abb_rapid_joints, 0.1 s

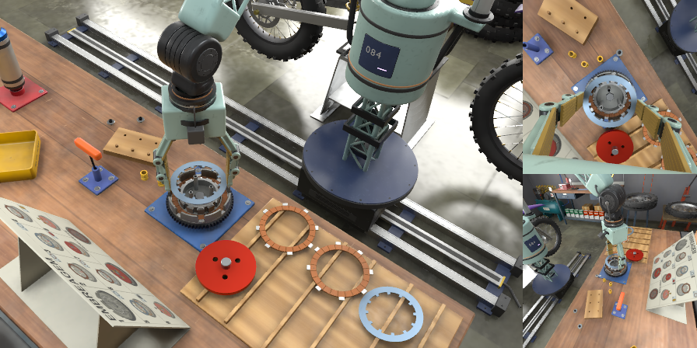R joints 3 53 83 1 44 -50, 930 -47 109, 0 1 -100, -72 69 1, 125. Torso joints 167. Base. Camera 1454 472 960, -55 -37 -75, -61 79 6
MoveAbsJ [3.2,52.6,83.4,0.8,44.2,-49.9], vmax, fine, tool0;
g_MoveTo 125.4;
Set_torso [167.2];
Set_base [0.0,0.0,0.0];

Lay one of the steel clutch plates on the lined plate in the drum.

MoveAbsJ [2.9,52.4,83.7,0.0,43.7,-49.1], vmax, fine, tool0;
g_MoveTo 123.4;
Set_base [0.0,-0.1,0.0];
